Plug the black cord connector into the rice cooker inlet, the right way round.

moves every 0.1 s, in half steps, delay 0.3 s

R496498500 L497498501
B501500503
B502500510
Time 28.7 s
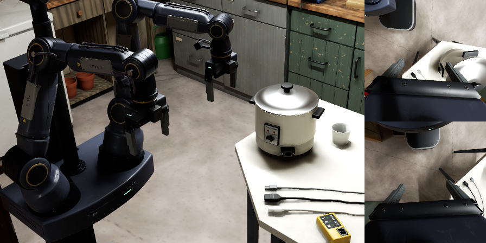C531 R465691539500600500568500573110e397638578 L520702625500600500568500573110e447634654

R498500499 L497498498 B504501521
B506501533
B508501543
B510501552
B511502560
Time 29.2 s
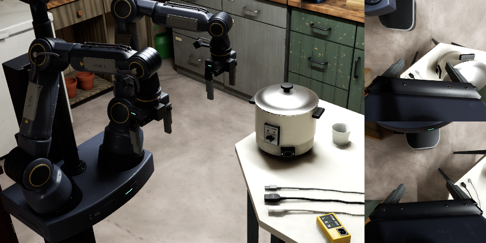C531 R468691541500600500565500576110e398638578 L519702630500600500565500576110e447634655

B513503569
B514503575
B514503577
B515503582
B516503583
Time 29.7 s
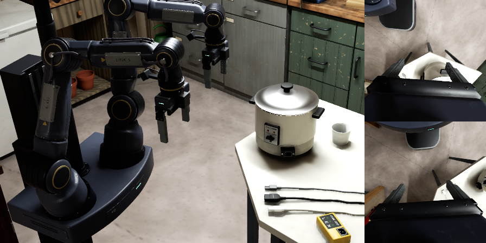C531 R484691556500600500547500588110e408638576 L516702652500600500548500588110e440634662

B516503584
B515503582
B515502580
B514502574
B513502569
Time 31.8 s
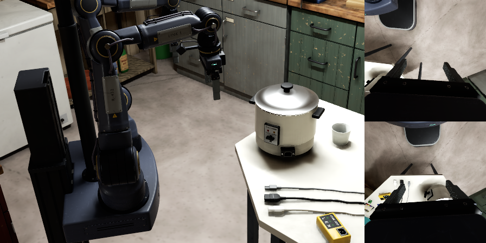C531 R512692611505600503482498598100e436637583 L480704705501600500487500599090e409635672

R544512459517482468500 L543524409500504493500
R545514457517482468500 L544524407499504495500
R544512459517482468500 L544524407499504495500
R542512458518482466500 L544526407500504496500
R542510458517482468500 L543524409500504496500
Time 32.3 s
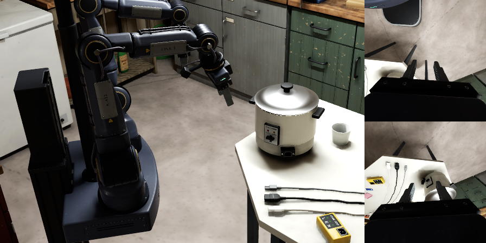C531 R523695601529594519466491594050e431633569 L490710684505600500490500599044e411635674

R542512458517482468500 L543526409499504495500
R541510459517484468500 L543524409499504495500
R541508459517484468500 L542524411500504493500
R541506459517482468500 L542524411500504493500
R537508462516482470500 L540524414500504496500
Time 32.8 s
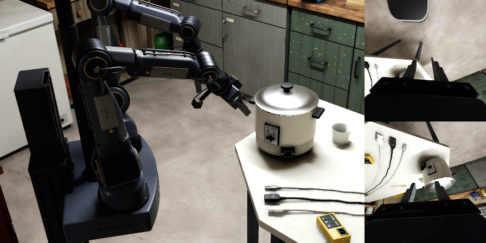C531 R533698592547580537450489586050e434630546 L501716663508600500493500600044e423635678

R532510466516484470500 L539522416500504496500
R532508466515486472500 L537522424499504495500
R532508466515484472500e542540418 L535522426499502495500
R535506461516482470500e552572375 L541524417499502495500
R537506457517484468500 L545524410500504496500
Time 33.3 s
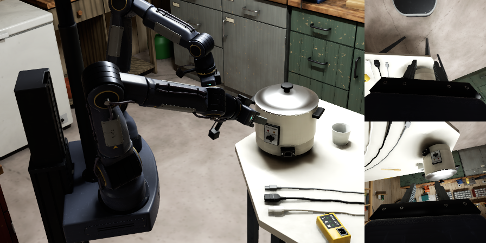C531 R543701582559558556435492576050e443635521 L512723640512599500496500600044e442637677

R537504457516484465500 L543524409500504496500
R534506460515482467500 L541524413500504493500
R534506460517480468500 L541526413500504493500
R534506460517482468500 L541526413500504493500
R534506460517482468500 L542526411499504495500
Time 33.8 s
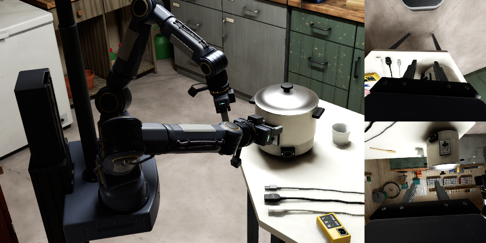C531 R553703572562533571424501565050e455655492 L522729618516599500499500600044e461641669

R531506460517482468500 L542524411499504495500e559538437
R531508460517482468500 L543524414499504495500
R532508459518482466500 L544526412499504495500
R532508459517482468500 L543526414500504493500
R532508459517482468500 L542536415501504494500
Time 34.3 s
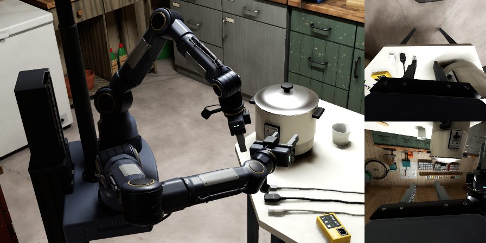C531 R563706560553502585416517552050e464685474 L535737593521598499502500600044e477648653

R529506459517482468500 L538548425500504496500
R527508463518484471500 L531558444
R522506467515486474500 L523562465498502496500
R517504475510488480500 L515556483
R512502479507492485500 L508544495
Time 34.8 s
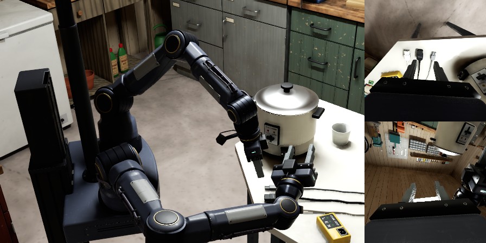C531 R571708550537478590416532543050e475710473 L545745573524597499506499600044e488661633

R507500488506494490500 L503528499
hold
hold
hold
R497498501
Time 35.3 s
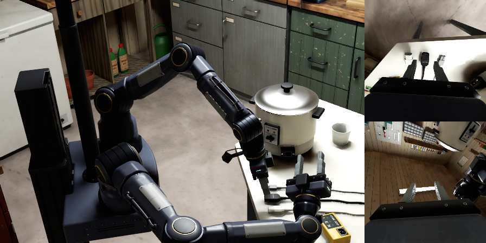C531 R576710543523464590418543538050e484721478 L549759568526597498506500600044e492669627

hold
hold
R495496504 L496498502
hold
hold
L498498503
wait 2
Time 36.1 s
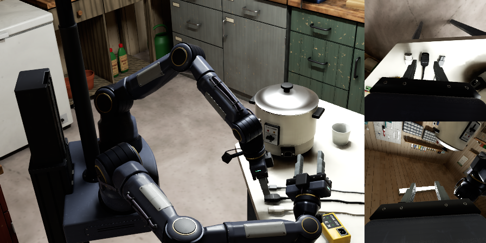C531 R575709543523464590418543538050e485721478 L549759568526597498506500600044e492669627

L497506501
L497516501
L498526499
L500532500e512522496
L500532500e512522496
L499528502e510518495
L497522501
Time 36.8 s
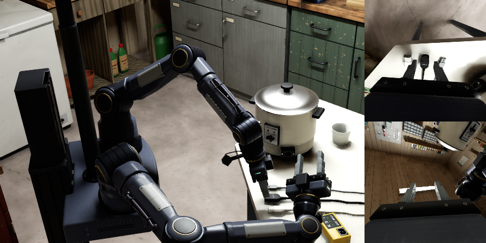C531 R575709543523464590418543538050e485721478 L549762568525597498506500600044e493670626

L499516502
L499508502
hold
L497498501
hold
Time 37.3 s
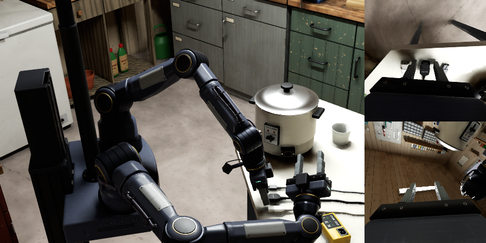C531 R575709543523464590418543538050e485721478 L549768567525597498506500600044e495674625

L497498501500502500460
L499498502500502500460
L499498502500500500460
hold
L497498501500500500470
hold
L497496501
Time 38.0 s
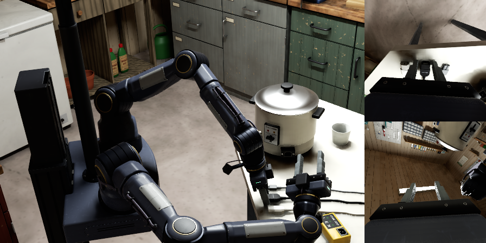C531 R575709543523464590418543538050e485721478 L549769567525597498507500600030e495674625

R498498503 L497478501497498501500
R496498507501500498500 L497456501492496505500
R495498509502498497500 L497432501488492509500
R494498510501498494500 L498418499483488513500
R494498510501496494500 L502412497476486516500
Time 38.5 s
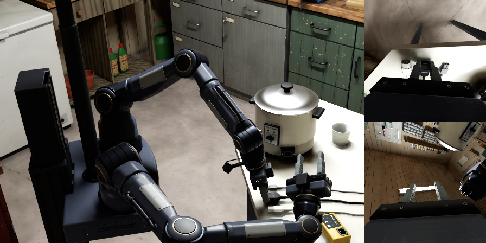C531 R575709543523464590418543538050e485721478 L549766567525597497506501600022e495674625

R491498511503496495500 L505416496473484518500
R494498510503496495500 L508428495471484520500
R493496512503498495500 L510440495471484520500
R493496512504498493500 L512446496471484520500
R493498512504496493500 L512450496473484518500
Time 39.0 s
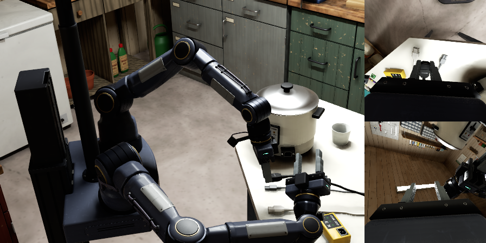C531 R574710545519461590419545537050e486723480 L550747566513597481493520598022e494668635

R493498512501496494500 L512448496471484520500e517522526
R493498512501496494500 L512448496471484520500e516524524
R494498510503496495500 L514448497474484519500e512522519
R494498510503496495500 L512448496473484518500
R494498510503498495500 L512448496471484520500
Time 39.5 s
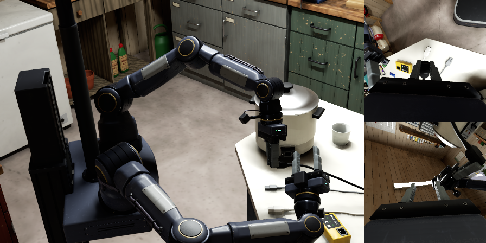C531 R573709548515458589421549536050e488725481 L554733565500591458474540588022e497671643

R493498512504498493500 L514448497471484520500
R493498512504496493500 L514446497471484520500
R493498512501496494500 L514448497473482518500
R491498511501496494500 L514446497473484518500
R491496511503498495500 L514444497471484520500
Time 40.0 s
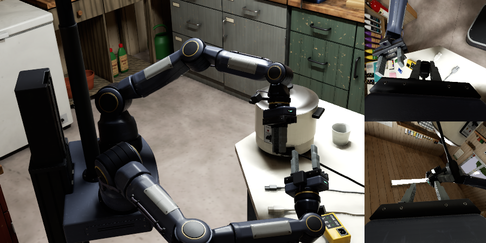C531 R572709550510454588422552536050e490727483 L558720563492577437454553571022e500676648

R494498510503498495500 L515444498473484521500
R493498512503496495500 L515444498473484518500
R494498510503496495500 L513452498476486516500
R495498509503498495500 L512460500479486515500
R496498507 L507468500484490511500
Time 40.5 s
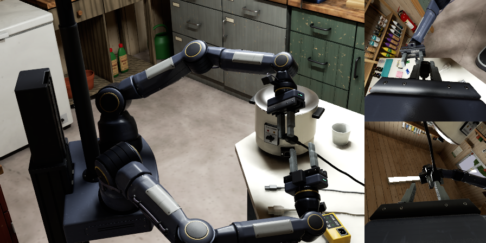C531 R571709553505452587424555535050e491729485 L562706562490558419435558549022e501679651

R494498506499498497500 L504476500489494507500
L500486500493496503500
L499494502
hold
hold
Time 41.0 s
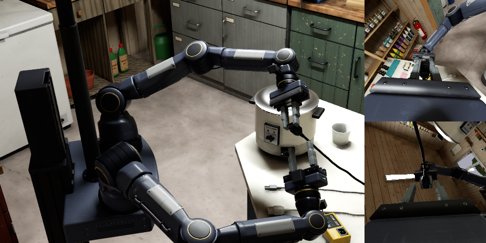C531 R570709554502450587425557534050e493730486 L565698562492544411425557535022e502681653

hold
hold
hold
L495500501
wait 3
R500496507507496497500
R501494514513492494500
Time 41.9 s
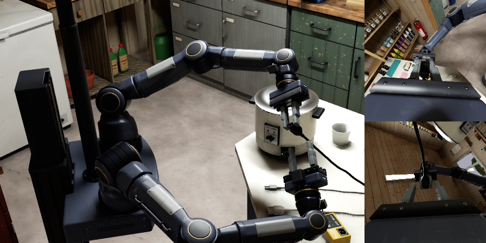C531 R570709554501450587425557534050e493730486 L565698562493544410425557534022e502681654

R502488527517488491500
R500480535517486491500
R498474538513490494500
R493472538
R493476531
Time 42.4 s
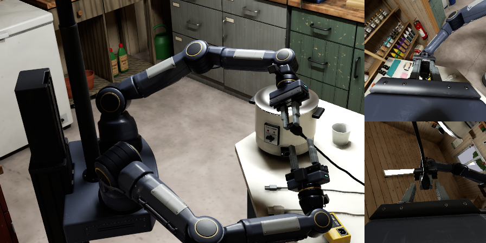C531 R571708558494443582425557534050e497733491 L565698562493544410425557534022e502681654

R493480524
R496490514
R496494507
hold
hold
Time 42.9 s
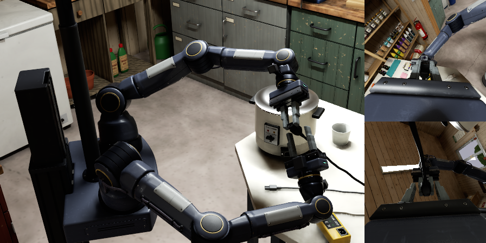C531 R570703565490440579425557534050e501734495 L565698562493544410425557534022e502681654

R497498501500500500460
R499498502500500500460
R499498502500500500460
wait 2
R496498502500500500464
hold
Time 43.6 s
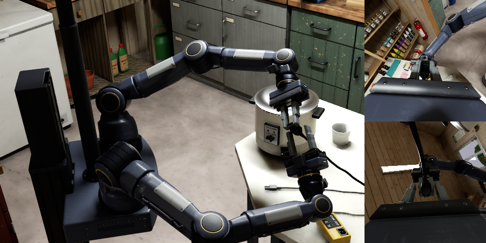C531 R570702565490440579425557534043e501733495 L565698562493544410425557534022e502681654

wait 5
L496498502500500500526
hold
hold
hold
R497498501
hold
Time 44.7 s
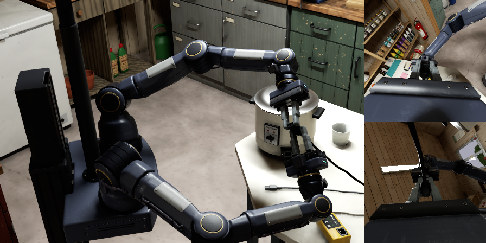C531 R570703565490440579425557534026e501733495 L565697562493544410425557534022e502681654

L497492512
L499484529
L497468552
L490450567
R497500505497500501500 L479434574
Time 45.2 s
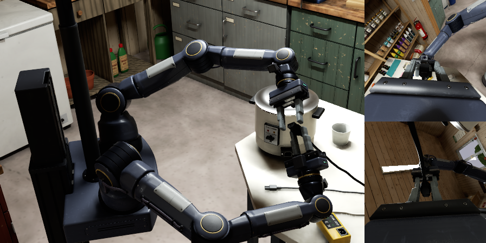C531 R570703565490440579425556534026e501733495 L565697563493544410425557534048e501680654

R498506508491502504500 L468420572
R499514513481504508500 L464418564
R500522516475506511500 L463428554e475472534
R502528520470506515500 L469442544
R503534523466508517500 L478456536
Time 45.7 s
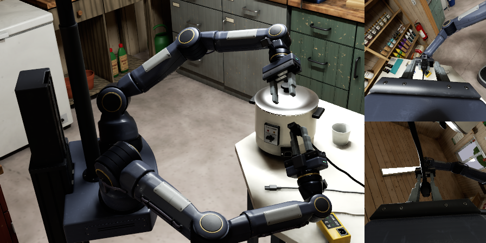C531 R571704566492443582424556532026e501733495 L561681580493544410425557534048e496673664

R503534523464508518500 L485470521
R501536522462508517500
R501536522463508515500
R502536520464508518500
R502536520464508518500
